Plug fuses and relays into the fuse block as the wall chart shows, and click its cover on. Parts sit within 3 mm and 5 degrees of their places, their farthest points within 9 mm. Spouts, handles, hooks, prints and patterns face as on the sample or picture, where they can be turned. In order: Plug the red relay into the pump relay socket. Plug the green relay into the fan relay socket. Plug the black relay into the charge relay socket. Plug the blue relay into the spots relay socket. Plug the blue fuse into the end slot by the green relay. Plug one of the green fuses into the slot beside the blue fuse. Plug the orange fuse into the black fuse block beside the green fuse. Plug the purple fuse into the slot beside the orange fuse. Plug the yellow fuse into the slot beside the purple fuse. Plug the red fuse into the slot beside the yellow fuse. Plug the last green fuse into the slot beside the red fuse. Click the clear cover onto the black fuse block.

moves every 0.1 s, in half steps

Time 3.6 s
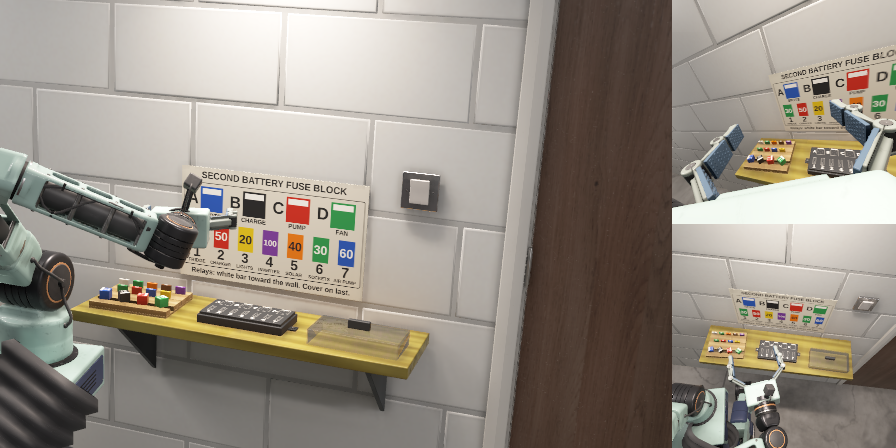C514 R433598649494507600600500506138e356563565

hold
R500498500
R500490500e500490500
R500482500e500480500
R500474500e500472500
R500466500e500466500
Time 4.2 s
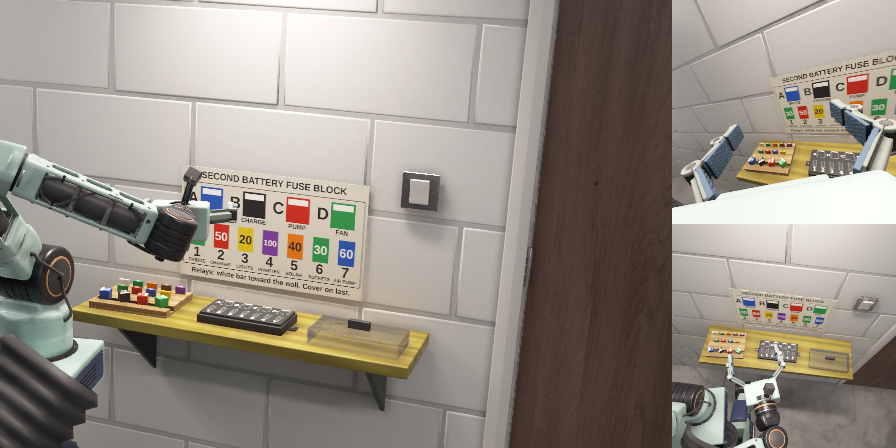C514 R433594649494507600600500506138e356560565

R500456500e500460502
R500450500e498456504
R500452500e498456502
R500456500e500458500
R500458500e500460498
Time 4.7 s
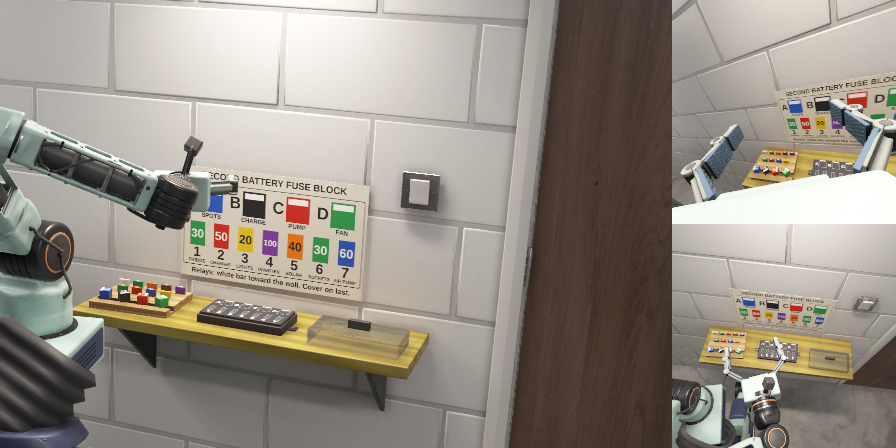C514 R433582649495507600600500505138e356548565

R500460500e500460498
R500460500e500460500
R500462500e500460500
R500462500e502462498
R500460500e500460498
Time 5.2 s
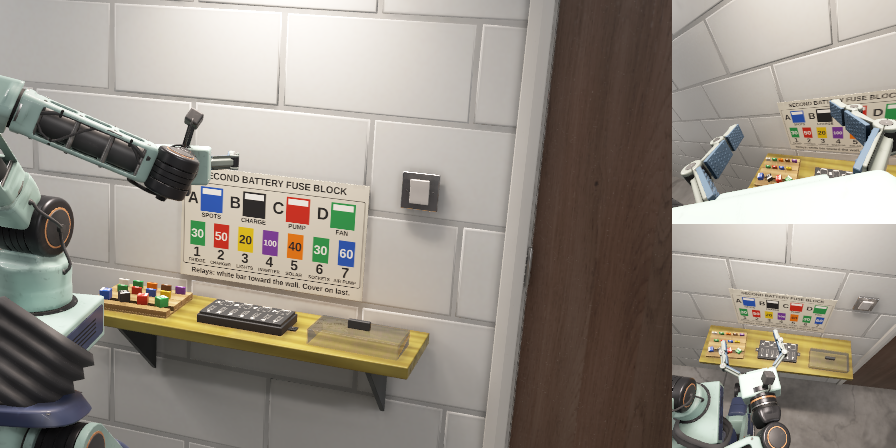C514 R433571649494507600600500506138e356537565

R500458500e500458500
R500458500e500458500
R500458500e500458500
R500456500e500458500
R500460500e500458500
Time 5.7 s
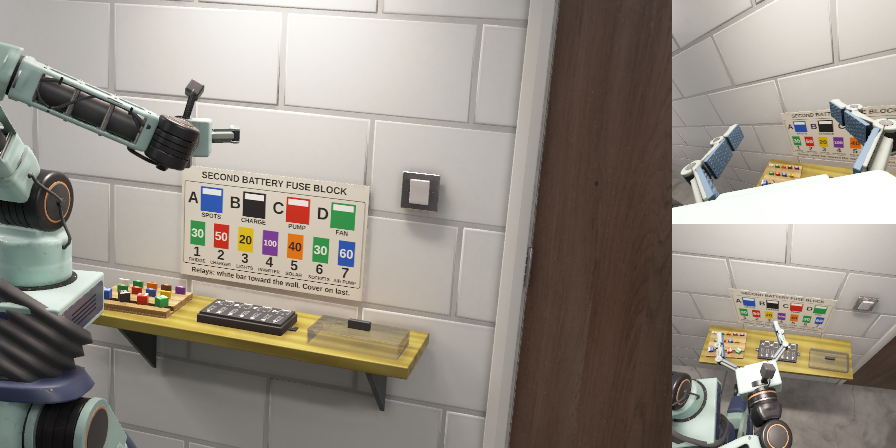C514 R433559649494507600600500506138e356525565

R500460500e500460500
R500464500e502462498
R500460500e500460498
R500460500e500458498
R500456500e500458500
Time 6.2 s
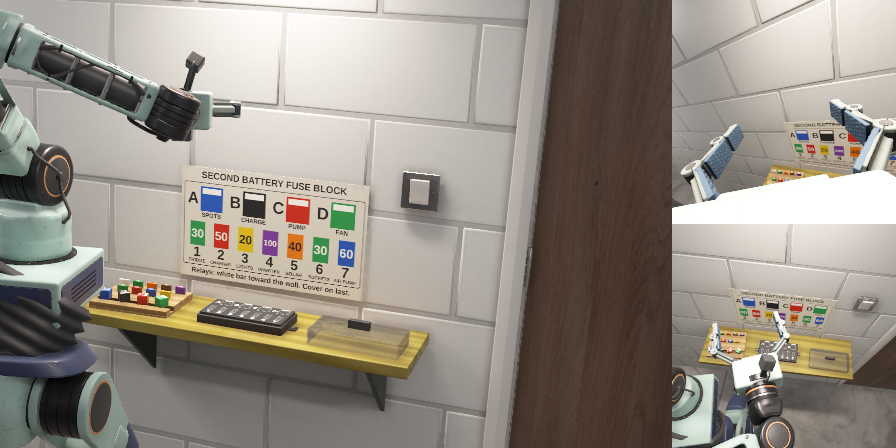C514 R433548649495507600600500506138e356514565

R500458500e500458500
R500458500e500458500
R500458500e500458500
R500462500e502460498
R500470500e504462496
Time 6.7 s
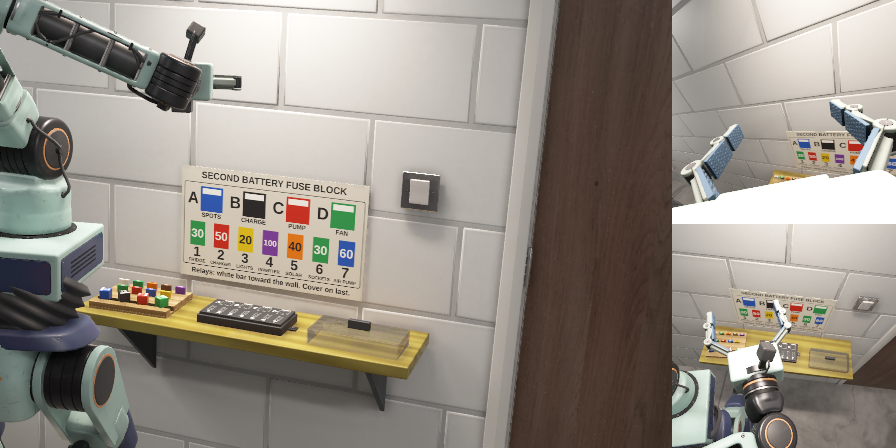C514 R433536649494507600600500506138e356502565

R500478500e504470496
R500488500e502484498
hold
hold
hold
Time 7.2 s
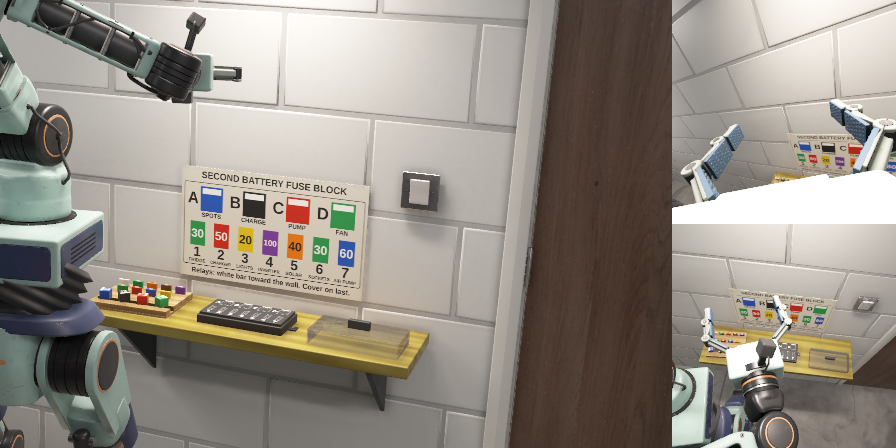C514 R433534649494507600600500506138e356498565

B499502500
B498506500
B497512500
B495518500
B493522500
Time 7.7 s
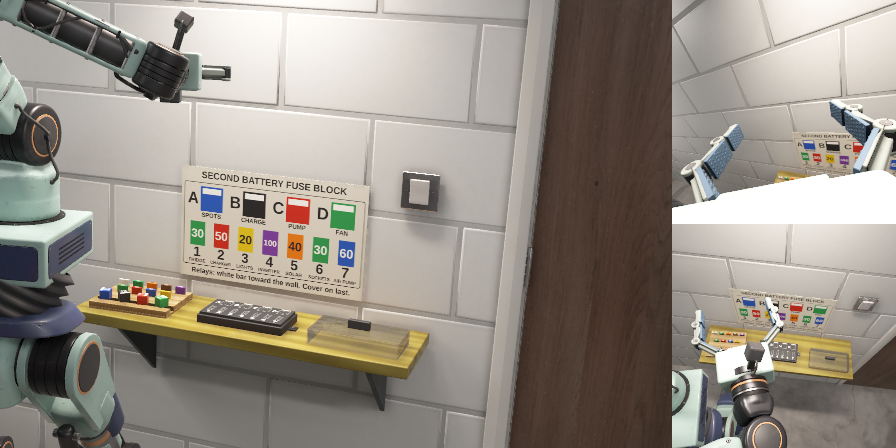C514 R427533648494507600600500506138e352498564

B492526500
B491529500
B490532500
B489535500
B489536501
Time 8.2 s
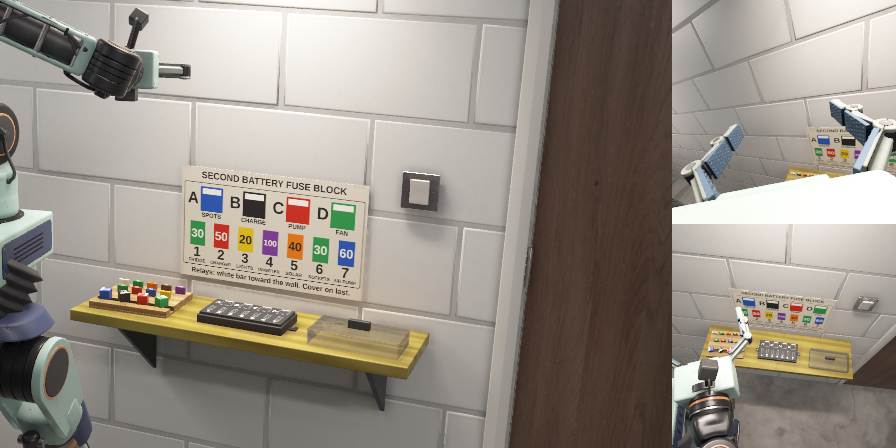C514 R410533643494506600600500506138e335498560

B489536501
B489535500
B489535500
B490533500
B491529500
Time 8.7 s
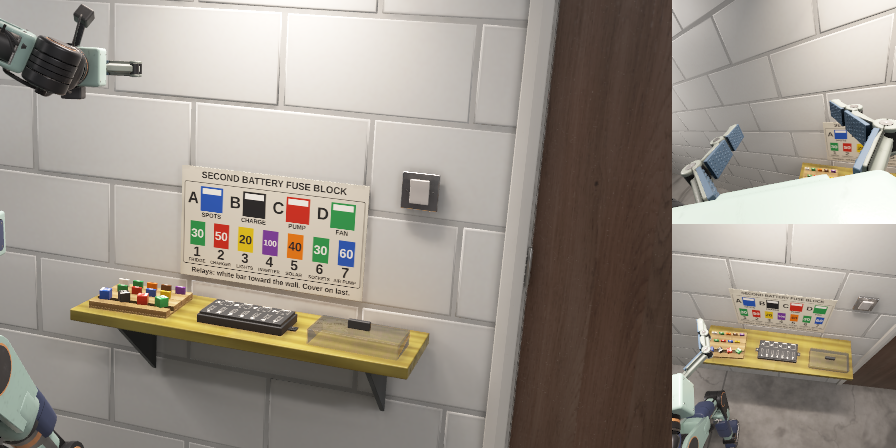C514 R390533639494506600600500506138e315498556

B492526500
B493522500
B495518500
B496513500
B498508500
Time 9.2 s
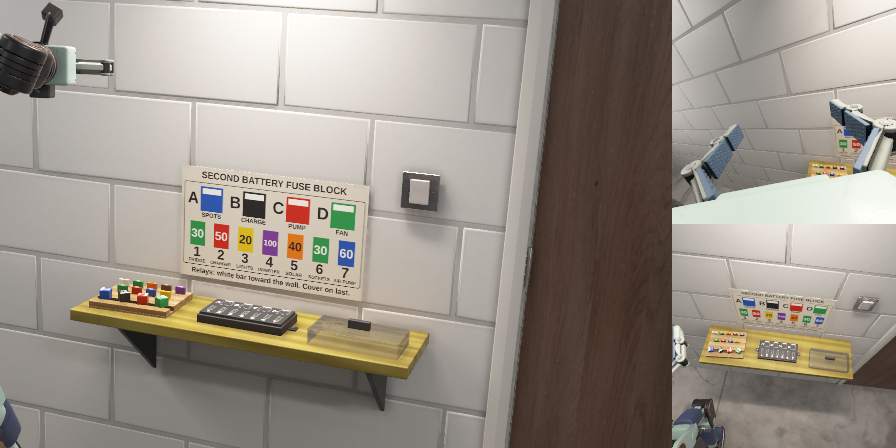C514 R380533637494507600600500506138e303498553

hold
hold
hold
hold
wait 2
R500502500
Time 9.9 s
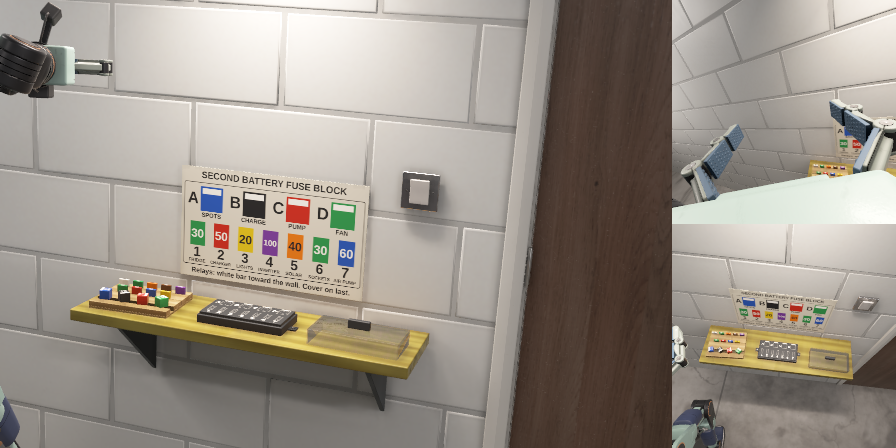C514 R380533637494507600600500506138e303498553

R502506502498500498500
R503514506495500493500
R507524513491500491500e507486513
R508534517487500487500e512478521
R510544519484500482500e514476524
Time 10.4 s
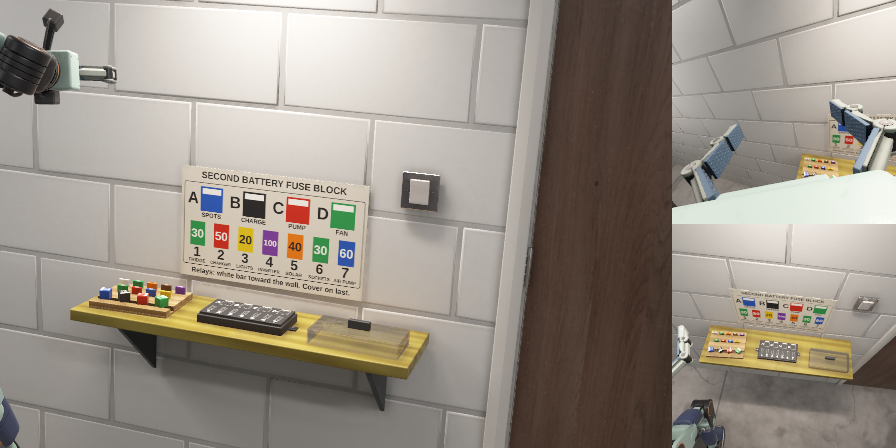C514 R381540640495515599599492506138e305496555

R510552517480500478500e515474526
R512562517475498473500e517470532
R512572519469494469500e522466541
R512584515465490466500e525462549
R513590511462486462500e526460557
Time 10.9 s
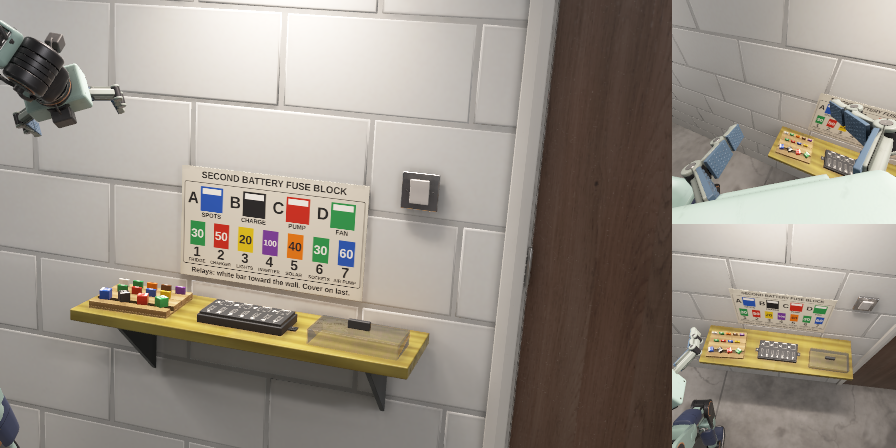C514 R384559645497541591593467518138e311488564

R510594505456482459500e525458565
R508596497452476459500e524458573
R511594487450470458500e526460579
R514592479446464458500e525462589
R517584476444458458500e524464597
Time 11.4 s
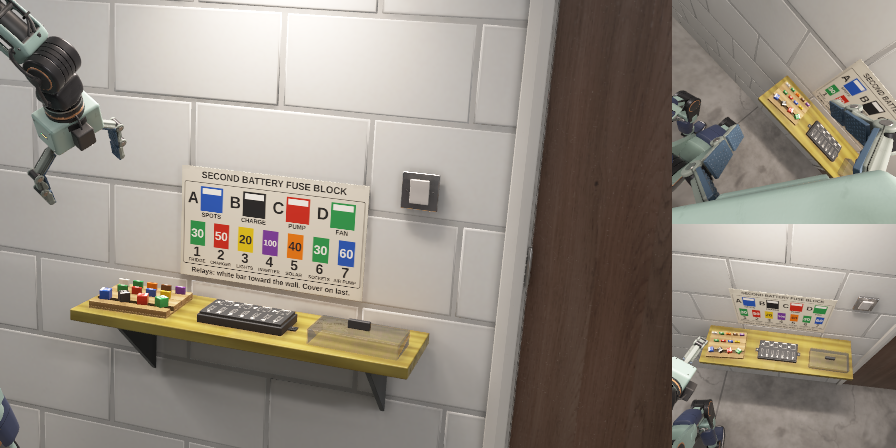C514 R387585642499578562564452560138e319478584

R521572470442454460500e521468605
R528564467440450461500e516474610
R536552468442446462500e514482614
R543540470442440464500e510490618
R549528477440434463500e503498621
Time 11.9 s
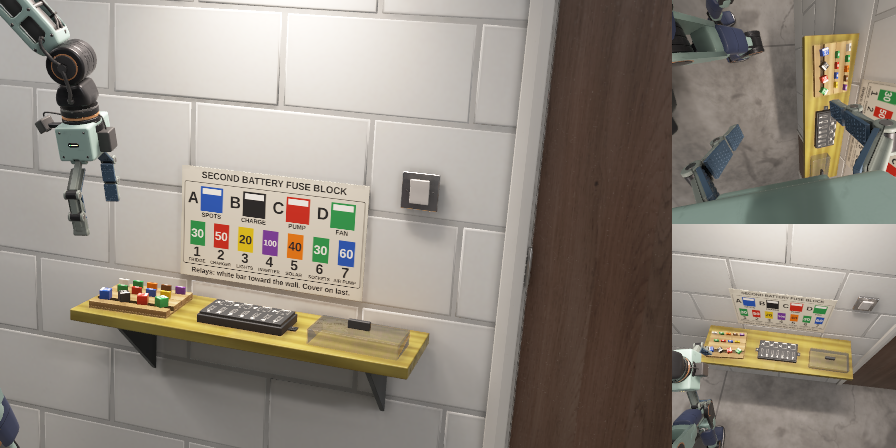C514 R396600633512598514506485599138e323472613

R554518488443432466500e497506620
R557510496443428470500
R557504508443426472500
R556500524444422474500
R548498539446420478500
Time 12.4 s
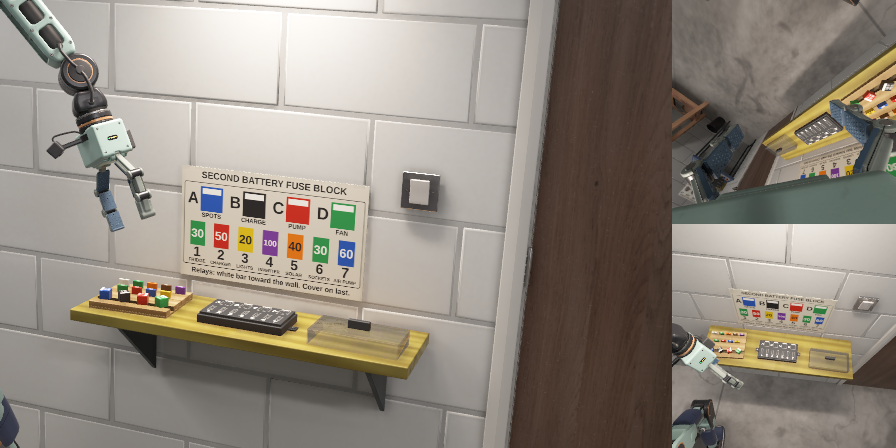C514 R412601635541589481443541571138e321476645

R543498551446422482500e464546611
R536502562445420484500e458556610
R527508569447422488500e455560600
R516514572449424491500
R508522575452426493500
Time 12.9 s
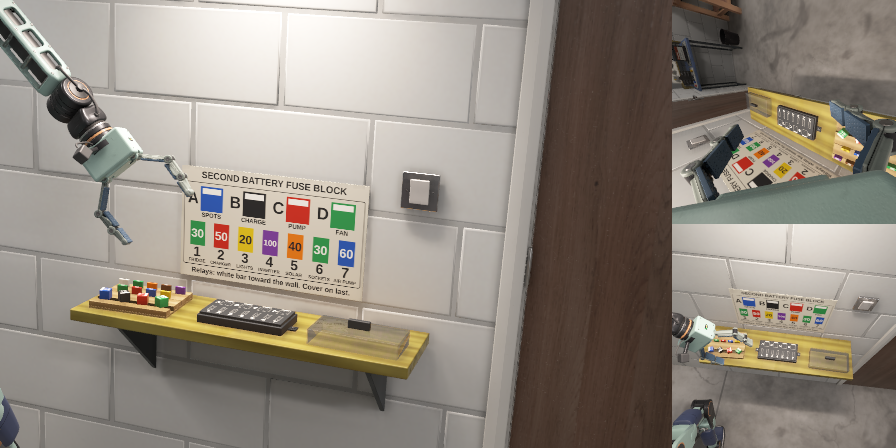C514 R420603653566573480425565488138e310491673

R498528574452428497500
R488536571454430499500
R481540564458436502500
R476546558457440504500
R472550551459444504500
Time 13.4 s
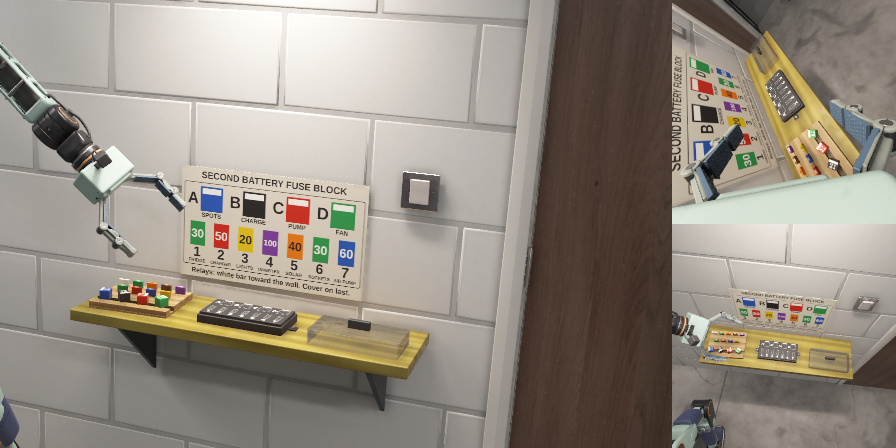C514 R416614671573568494453543423138e298510689

R469550541463448504500
R469548531467454507500
R469546523469460507500
R470544519471464505500
R473538511475468505500
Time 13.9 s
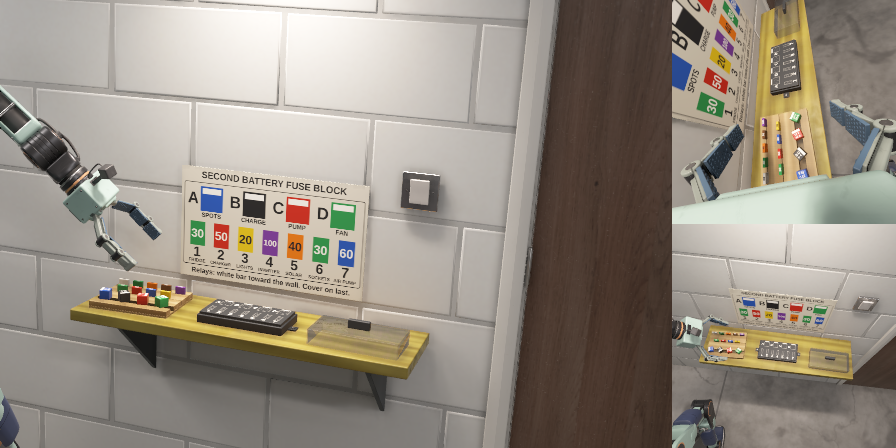C514 R408627678570571502488514402138e288526695

R477534508479474506500
R481530504483478506500
R484522502487482505500
R488516499490488503500
R492510499494494501500
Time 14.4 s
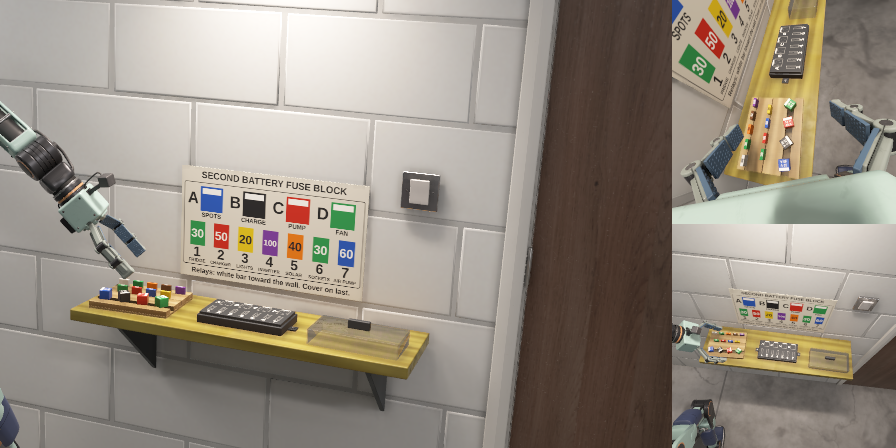C514 R403633679567574504505500400138e285534697

R498504502
R500500500500500500500
hold
hold
R500508500500500500460
R500518500500500500460
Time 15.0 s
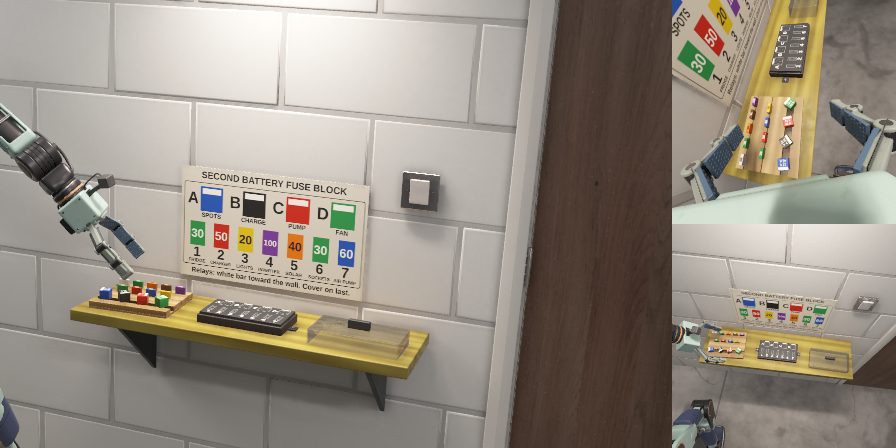C514 R403634679567574504505500400137e284535697

R502528500500502500460e499534510
R502532500500502500460e501538510
R502530502500500502460e501534510
R500522500500500502460e503524506
R500512498500502500460
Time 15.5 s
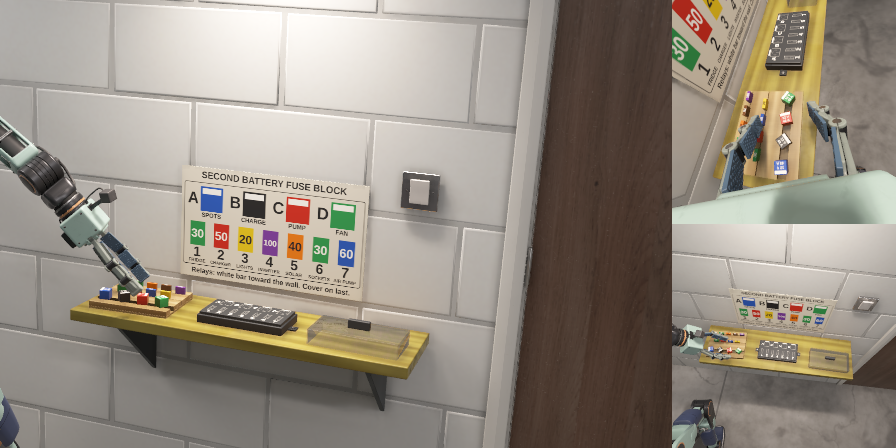C514 R403641679567575503504500400080e285544700

R500502500500500500460
R500500502500500500471
R500500500
hold
R500500500
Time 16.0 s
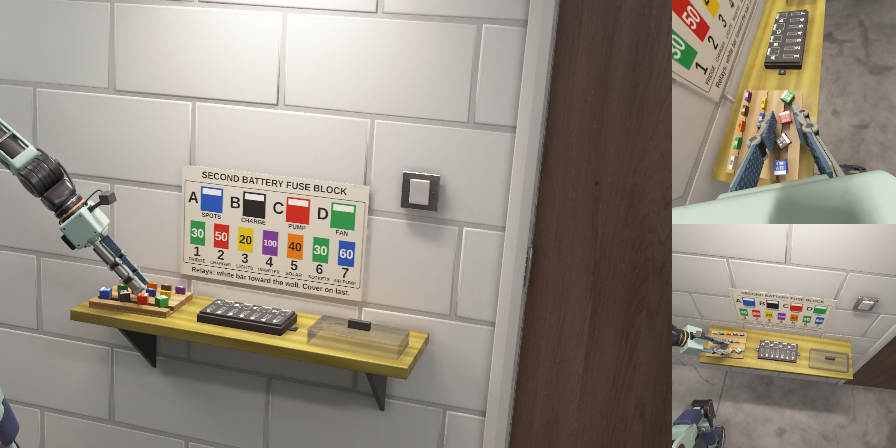C514 R403642679567574502504500400029e285544700

R500510500
R500520500
R500524500
R500524500
hold
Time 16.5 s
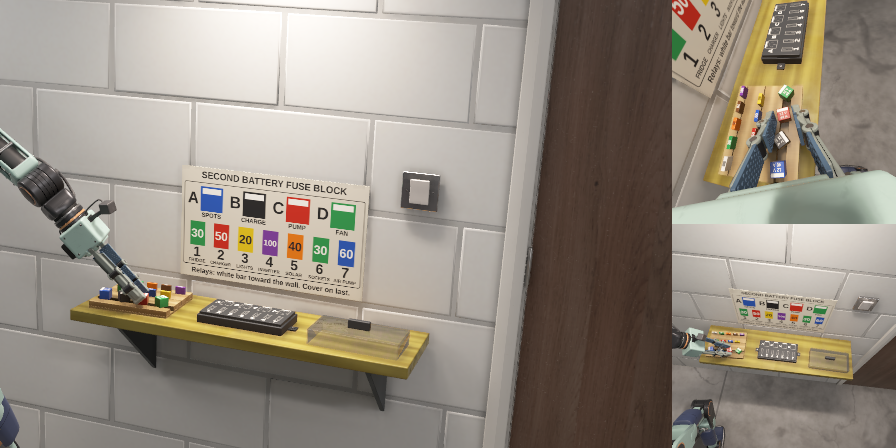C514 R403647679567574502504500400029e284550701

R500504500
hold
R500500500500500500471
hold
hold
hold
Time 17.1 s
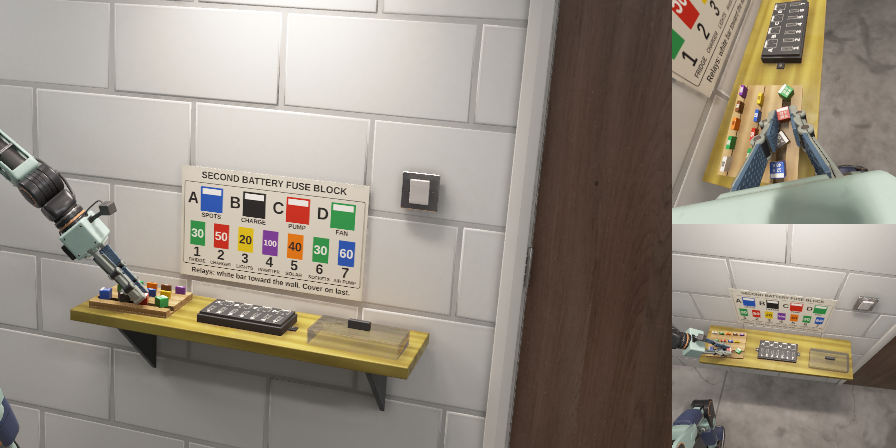C514 R403647679567574502504500400020e284550701

hold
hold
hold
hold
R500486500
R502470500500498500500
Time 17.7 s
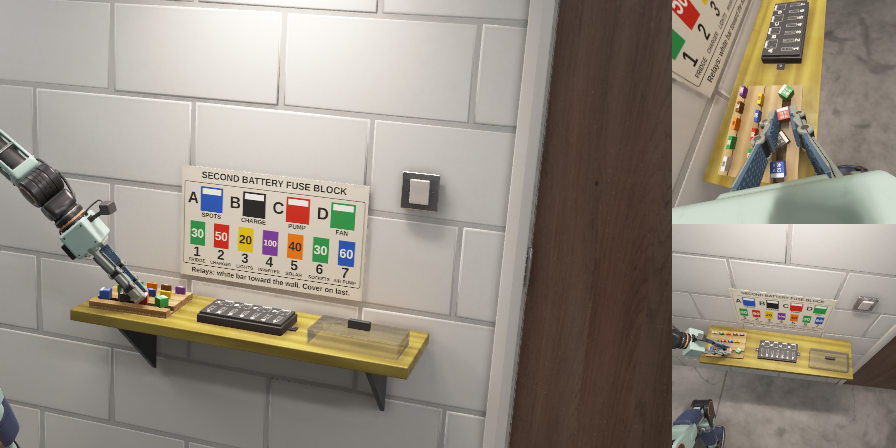C514 R404646679567574503504500400019e284549701

R506450501500496500500
R516440498500492500500
R541456496500480500500
R563482493500468500500
R573496492500462498500
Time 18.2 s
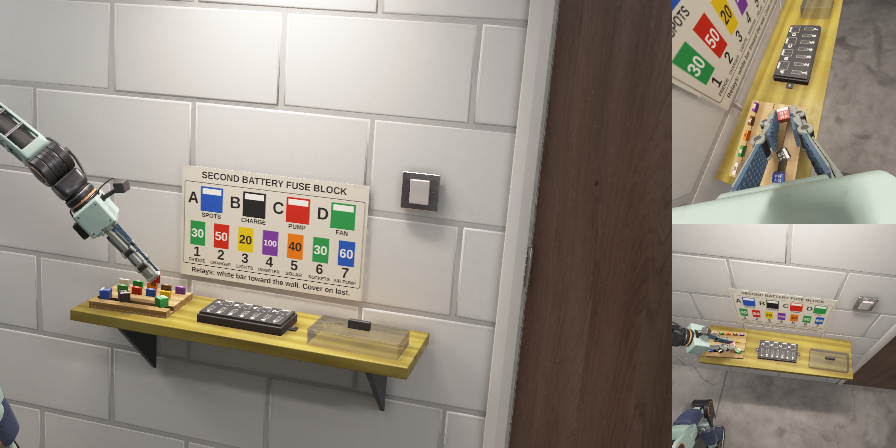C514 R412635678565575512518500402019e293546703

R573498492500460498500
R571500491500460498500
R573502490500460500500
R573500490502462500500
R573500492502462500500e633542482
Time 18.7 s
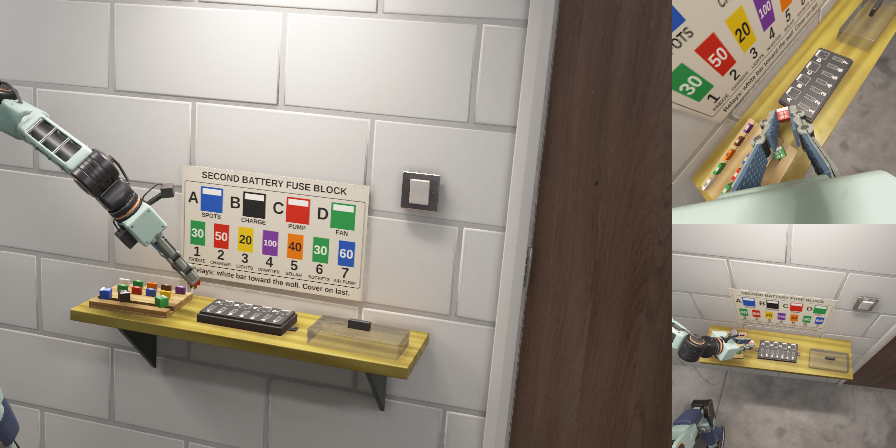C514 R432635676557575535553499415019e326561706

R571500491502462500500e628536471
R571500491502460498500
R572500489502460498500
R571500491500462500500
R572500489500464500500
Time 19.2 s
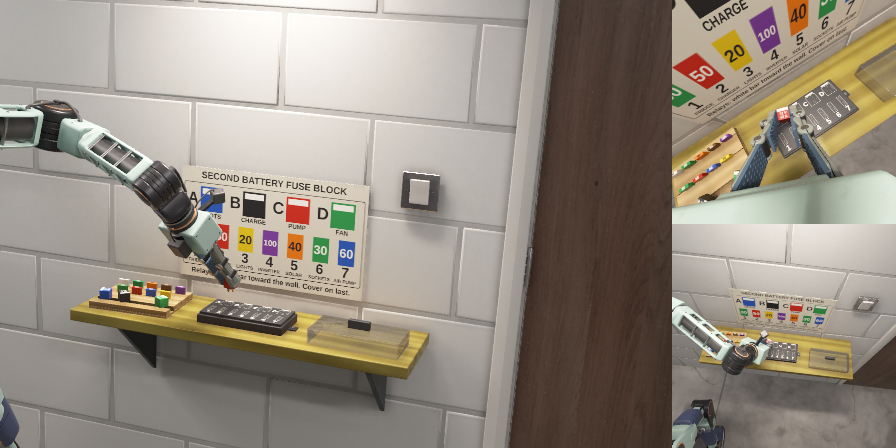C514 R452635673539575553581500441019e360568695

R568500489500464498500
R561498490502466498500
R551502493502472498500
R539512496500482498500
R524524497500490498500
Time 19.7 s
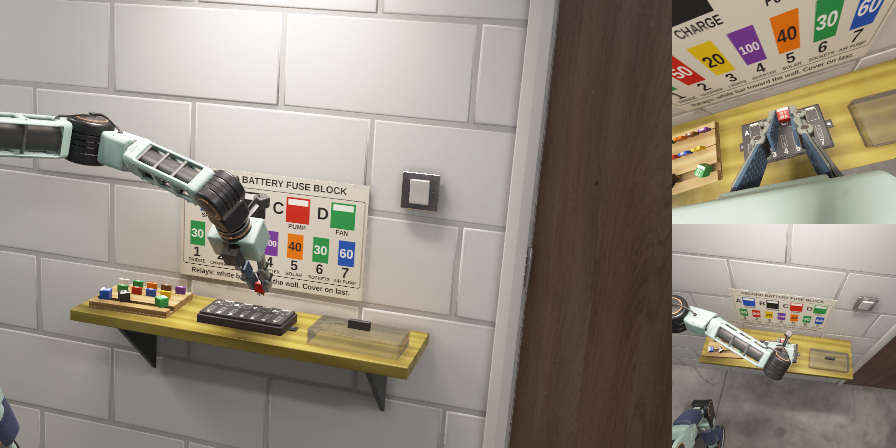C514 R467636671522575562594500466019e380571678

R512528499500494498500
R504526500e503522492
R500516502
hold
hold
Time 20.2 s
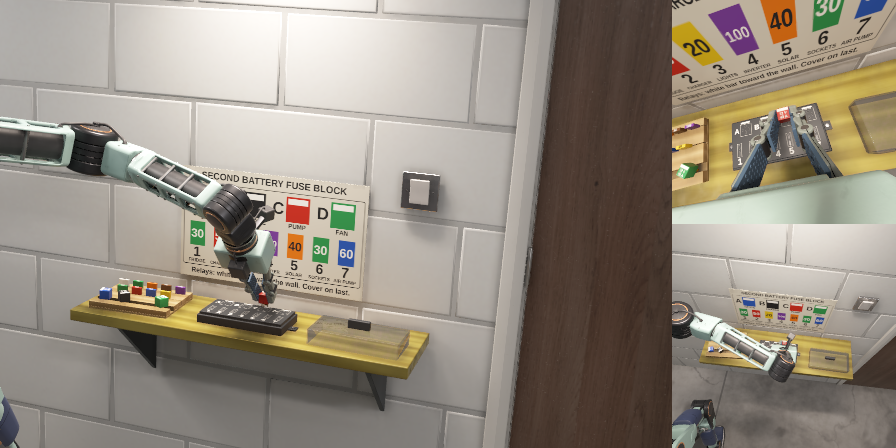C514 R469641671521575563595499469019e382575676

hold
R500502498
R500504498
R500506498
R500506498
R500506498
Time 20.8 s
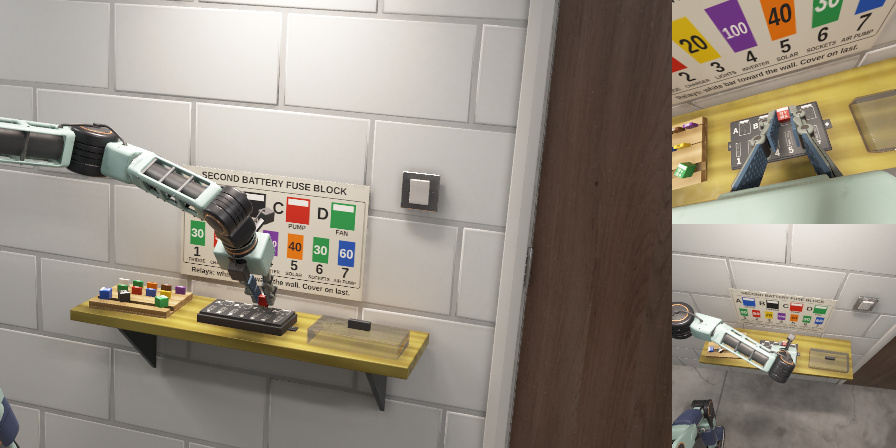C514 R469642670521575563595499469019e382576676

R500504498
R500506500
R500510500
R500512500
R500518500498502502500
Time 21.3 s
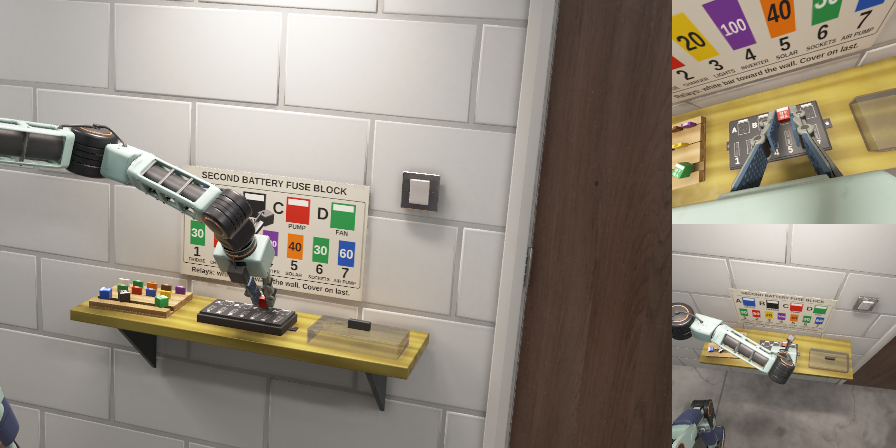C514 R469643670522574564595499469019e382576675

R500528500
R500538500498500502500
R500544500
R500548500
R500550502
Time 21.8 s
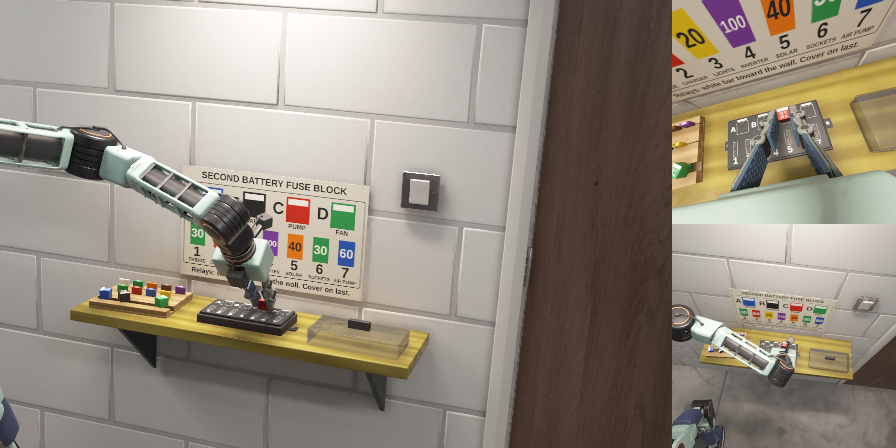C514 R469645670522572565595499469019e383577674

R500546502
R500532502
R500518502
R500516502
hold
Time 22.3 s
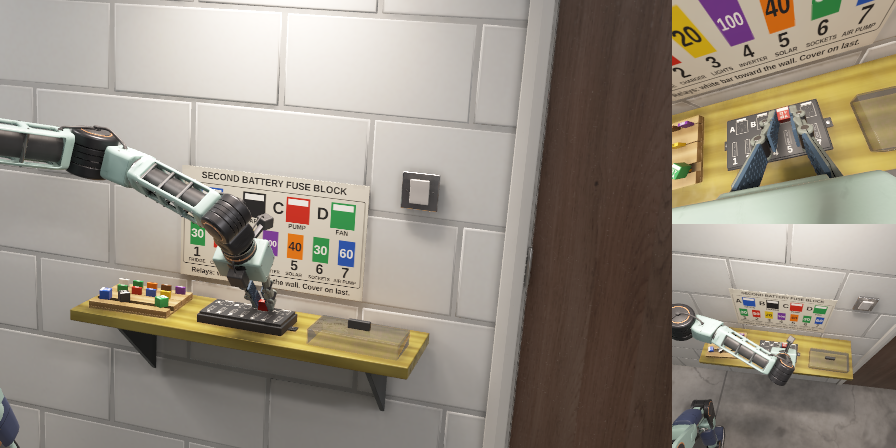C514 R469645670522574564595499469019e382577675

R500516500
hold
R500514500
R500504500
R500494500
R500492500
hold
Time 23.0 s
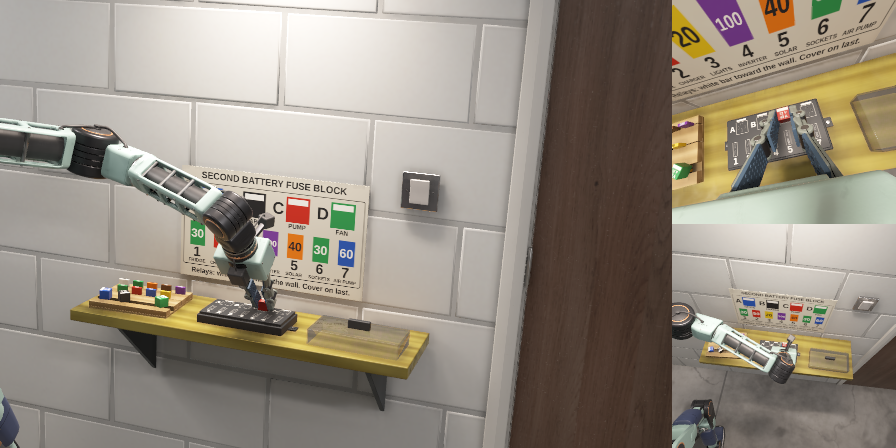C514 R469645670521575563595500468019e382576675

hold
R500498500
hold
hold
hold
R500500500500500500500
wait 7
R500500500500500500510
R500500500500500500509
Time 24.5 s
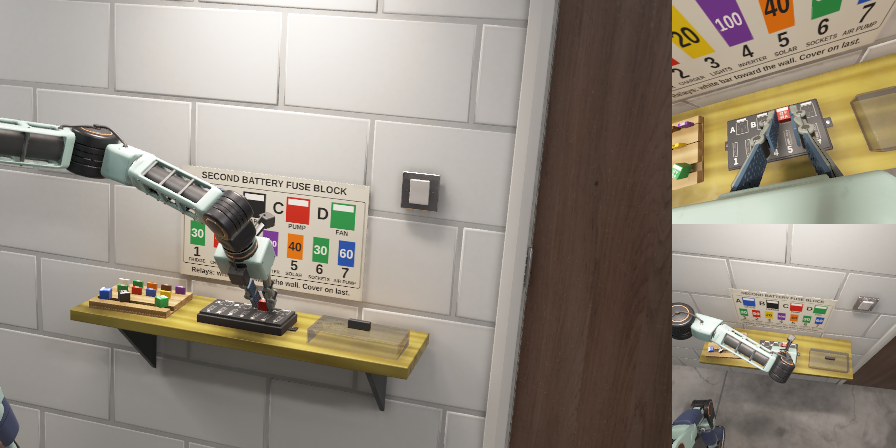C514 R469645670521575562595500468025e382576675

hold
hold
R500498500
R500484500
R498468500502500500503
R490460501502502500500
